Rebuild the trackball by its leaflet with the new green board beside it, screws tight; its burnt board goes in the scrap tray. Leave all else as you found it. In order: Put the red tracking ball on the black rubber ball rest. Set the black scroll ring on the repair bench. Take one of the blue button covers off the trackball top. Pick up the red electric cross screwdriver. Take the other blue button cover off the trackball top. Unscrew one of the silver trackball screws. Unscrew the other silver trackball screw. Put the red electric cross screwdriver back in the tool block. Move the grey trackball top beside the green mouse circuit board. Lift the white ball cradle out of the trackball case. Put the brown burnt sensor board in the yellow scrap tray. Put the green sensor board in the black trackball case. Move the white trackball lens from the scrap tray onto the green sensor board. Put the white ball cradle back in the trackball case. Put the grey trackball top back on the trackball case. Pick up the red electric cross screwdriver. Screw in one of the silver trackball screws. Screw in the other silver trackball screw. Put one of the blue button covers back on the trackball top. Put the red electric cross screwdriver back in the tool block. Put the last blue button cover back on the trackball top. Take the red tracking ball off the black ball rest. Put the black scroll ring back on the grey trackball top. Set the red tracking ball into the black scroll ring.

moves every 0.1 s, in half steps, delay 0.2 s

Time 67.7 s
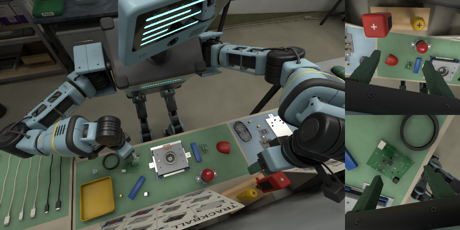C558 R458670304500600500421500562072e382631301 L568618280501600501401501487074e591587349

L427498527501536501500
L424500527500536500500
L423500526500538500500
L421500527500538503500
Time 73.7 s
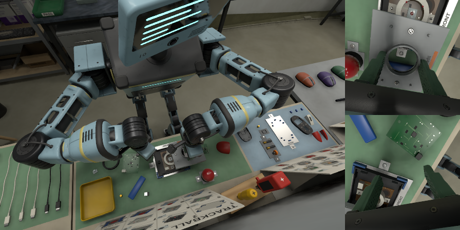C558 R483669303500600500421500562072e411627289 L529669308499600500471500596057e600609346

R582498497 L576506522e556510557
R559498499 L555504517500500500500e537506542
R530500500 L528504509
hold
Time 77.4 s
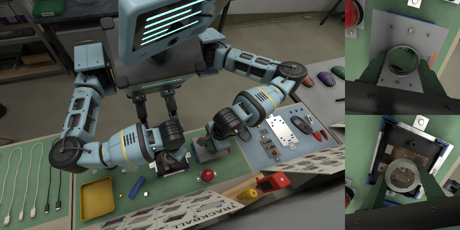C558 R505672302500600500421500562055e430628288 L549671314498600500471499596057e613611359

hold
R505488490500496500500
R506478480501490501500
R506480478501480501500
R505490479500470500500
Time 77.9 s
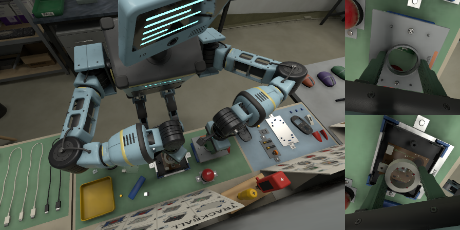C558 R506670300500600500420500560055e431626288 L549671314498600500471499596057e613611359

R506496480499466499500
R506498478499466499500
R508498473500466500500
R508500471500464500500
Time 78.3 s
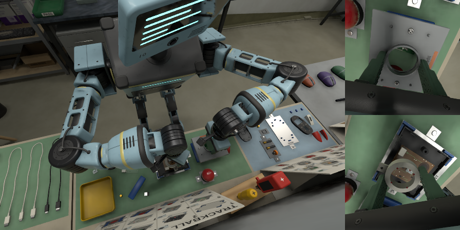C558 R507668296500600500409500541055e432626288 L549671314498600500471499596057e613611359

R508500471500464500500
R508500471500466500500
R509500472500466500500
R509500472500464500500
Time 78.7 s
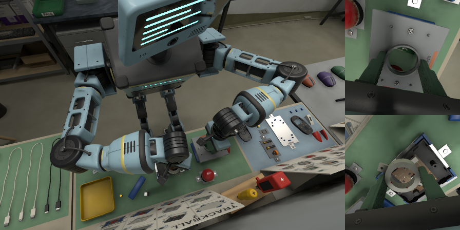C558 R509668290500600501401500516055e433625288 L549671314498600500471499596057e613611359

R509502472500464500500
R508504473500464500500
R506508478500464500500
R505512479499466501500
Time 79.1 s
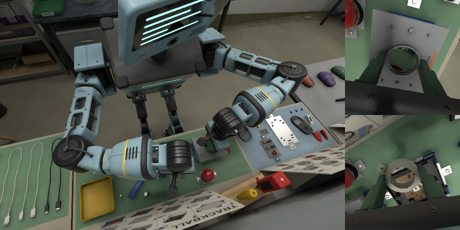C558 R511668284500600501401500490055e435625288 L549671314498600500471499596057e613611359

R506520478497470500500
R508530476500478500500
R505542482500488500500
R503546489
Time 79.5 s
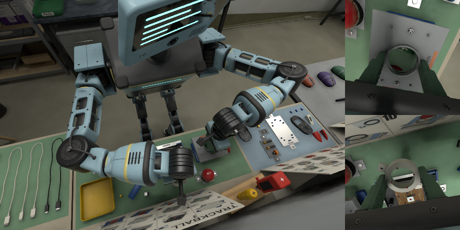C558 R512672279500600500406500466055e437627289 L549671314498600500471499596057e613611359

R500540494
R499532499
R500524500
R500518500
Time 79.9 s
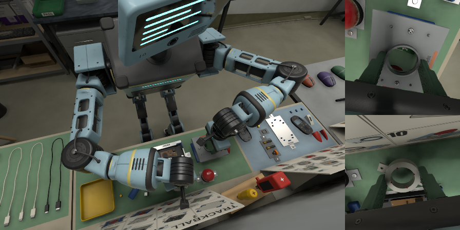C558 R513681277500600500407500463055e437631289 L549671314498600500471499596057e613611359

R500508500
hold
hold
R500504500500498500513
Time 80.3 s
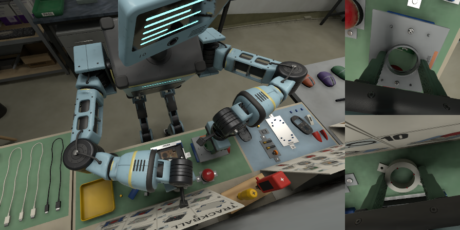C558 R513684277500600500407500463055e437633289 L549671314498600500471499596057e613611359

hold
hold
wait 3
R500480500
R500460503500502500514
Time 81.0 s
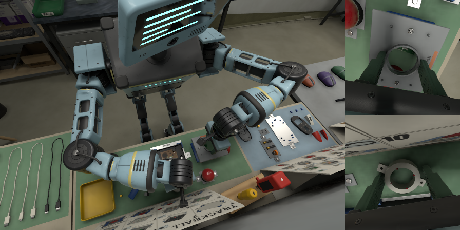C558 R513684277500600500407500463068e437633289 L549671314498600500471499596057e613611359

R497450514
R491452531
R483464557500504500500
R476480586500508500500e473490498
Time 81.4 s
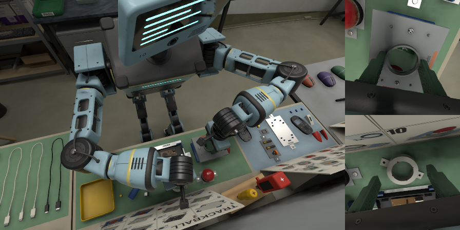C558 R512676279500600500407500463082e436628288 L549671314498600500471499596057e613611359

R471494598500510500500e473494498
R471498595501508501500
R476502577501506501500
R484500556
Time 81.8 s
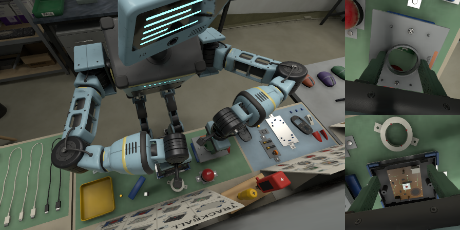C558 R507672297500600499405500468082e431627288 L549671314498600500471499596057e613611359

R491502531501502499500
R497502511
R499502501501502501500
R500500500
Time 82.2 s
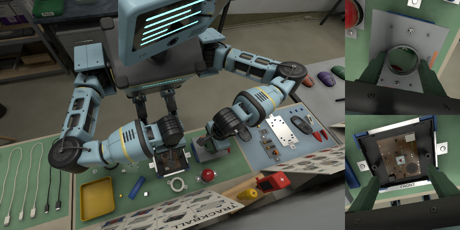C558 R504672306501600499404500471082e430628288 L549671314498600500471499596057e613611359

hold
hold
R501514499
R503528500
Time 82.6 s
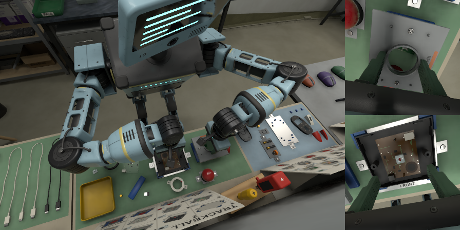C558 R504672307500600500404500471082e430628288 L549671314498600500471499596057e613611359

R503532500
R501526499
R500522500
R500520500
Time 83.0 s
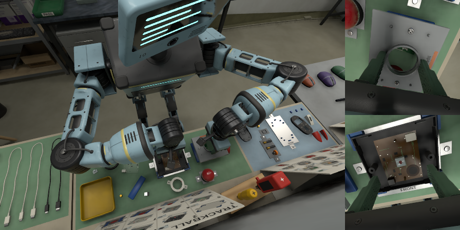C558 R504677306500600500404500471082e430631288 L549671314498600500471499596057e613611359

R500516500
R500514500
R500508500
hold
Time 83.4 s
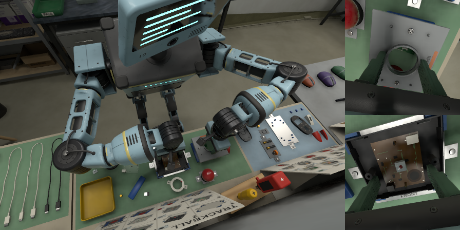C558 R504681306500600500404500471082e430633288 L549671314498600500471499596057e613611359

hold
R500500500500498500475
hold
hold
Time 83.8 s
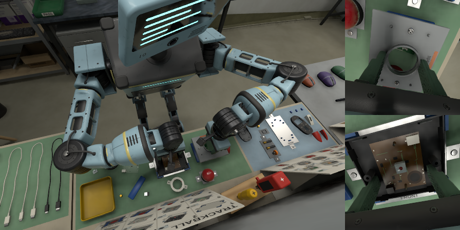C558 R504682306500600500404500471076e430633288 L549671314498600500471499596057e613611359

hold
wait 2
R500482500
R500464500
R494450497
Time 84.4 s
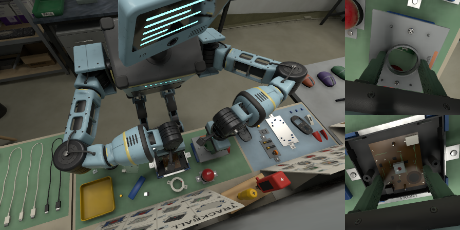C558 R504682306500600500404500471069e430633288 L549671314498600500471499596057e613611359

R485444492
R461442479
R436446467
R418460456
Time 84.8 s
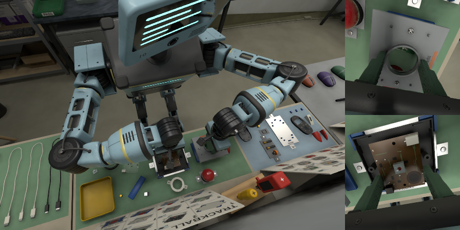C558 R502671305500600500404500470069e426627288 L549671314498600500471499596057e613611359

R412476453
R410488453500498500500e407496518
R408494452e410496524
R408498452e410498530
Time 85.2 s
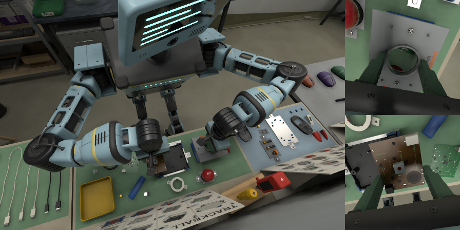C558 R484663296500600500405500470069e407624290 L549671314498600500471499596057e613612359

R410500450
R410500450
R408502452501498501500
R408500452
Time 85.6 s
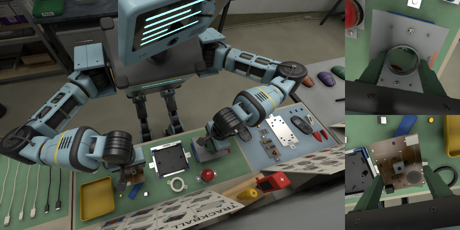C558 R465663285501600500405500470069e388625297 L549671314498600500471499596057e613611359

R408502452
R412512453499500501500
R421522456
R444532470
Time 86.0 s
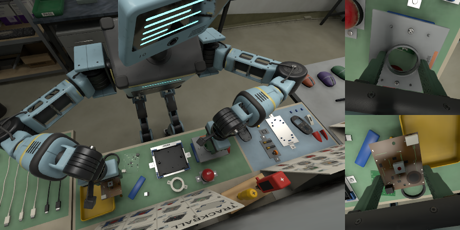C558 R445663275500600501405500469069e375626306 L549671314498600500471499596057e613611359

R468536483e484504515
R488524493
hold
hold
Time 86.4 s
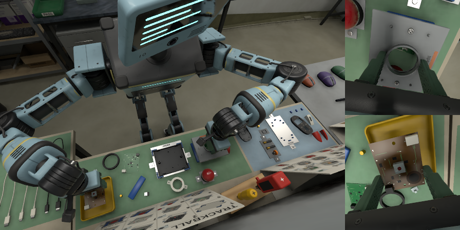C558 R434670269499600500405500469069e371627310 L549670314498600500471499596057e613611359

hold
R500514497
R499526493
R497530491
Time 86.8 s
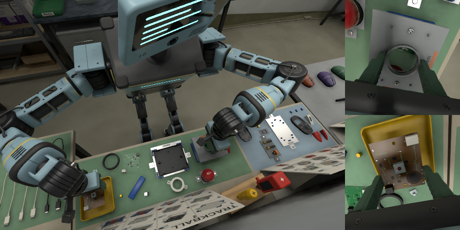C558 R434671269500600500405500469069e371628310 L549671314498600500471499596057e613611359

R496528493499498501500
R499538496
R500546500500500500500
R500536500
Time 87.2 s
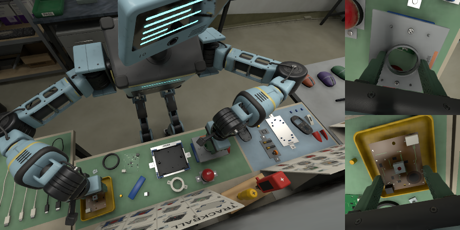C558 R434678267499600500405499468069e371630310 L549671314498600500471499596057e613611359

R500520500
hold
R500502500
hold
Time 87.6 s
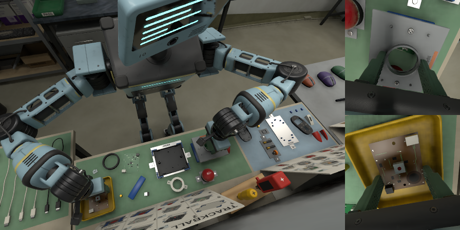C558 R434684267499600500405499468069e371632310 L549671314498600500471499596057e613611359

hold
R500500500501500501510
R500500500501500501508
hold
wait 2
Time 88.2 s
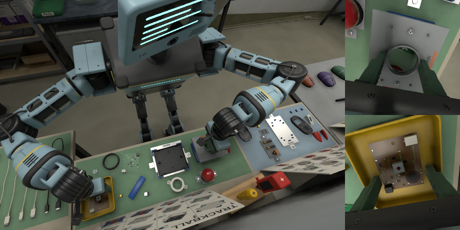C558 R434684267499600501405499468077e371632310 L549671314498600500471499596057e613611359

hold
R500486500
R500472500
R500464500
R503464503
R514468515
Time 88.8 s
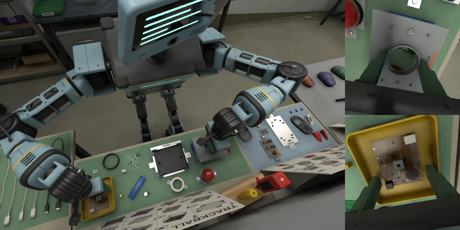C558 R434679267499600500405499468077e371631310 L549671314498600500471499596057e613611359

R527474532500502500460
R546482552500510500460e512490489
R557492567500518500460
R564498574500520500472
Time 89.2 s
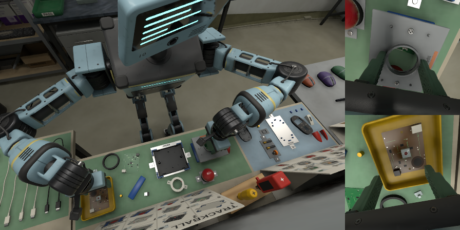C558 R440673274499600500404499471060e372629308 L549671314498600500471499596057e613611359

R567502577501518499500
R568504576501518499500
R567504574499518499500e546502468
R566504573499516499500e553500466
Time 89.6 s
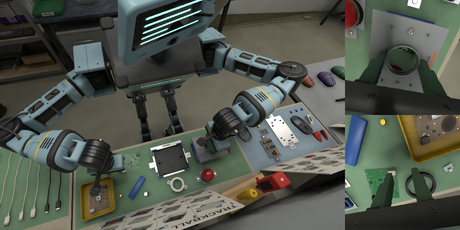C558 R454673290499600500401499485032e379630303 L549671314498600500471499596057e613611359

R560502570501514499500e558502468
R548502557501512499500e550502475
R535504541501510499500
R519502520
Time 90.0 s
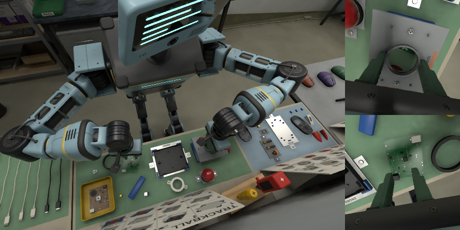C558 R466674304500600499400500496032e391630296 L549671314498600500471499596057e613611359

R507500507
hold
hold
R499518499
R499534496
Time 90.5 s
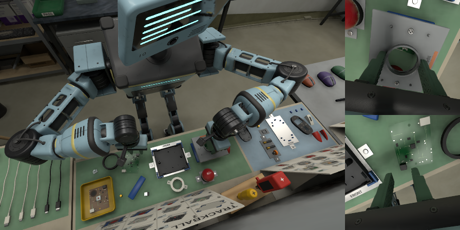C558 R469674307500600500400500498032e394630295 L549671314498600500471499596057e613611359

R500540497
R500534500
R499526501
R500516500
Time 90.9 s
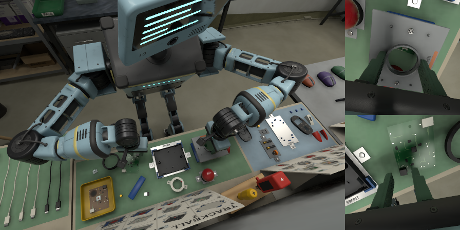C558 R469681307500600500400500498032e393634296 L549671314498600500471499596057e613611359

R500508500
hold
hold
R500500500500500500468
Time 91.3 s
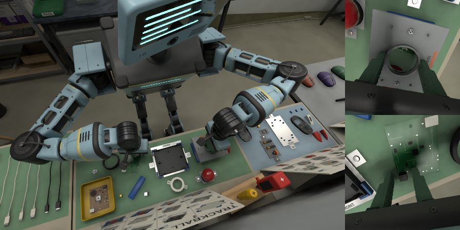C558 R469684307500600500400500498032e393636296 L549671314498600500471499596057e613611359

hold
hold
hold
hold
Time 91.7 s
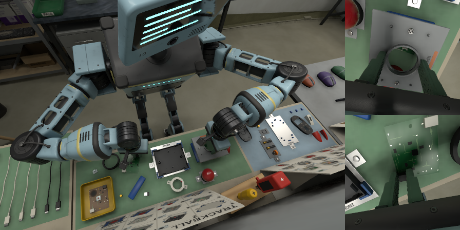C558 R469684307500600500400500498012e393636296 L549671314498600500471499596057e613611359

hold
R500490500
R503478500
R508460500
R521450502500498500500
R552452506500490500500e563470474
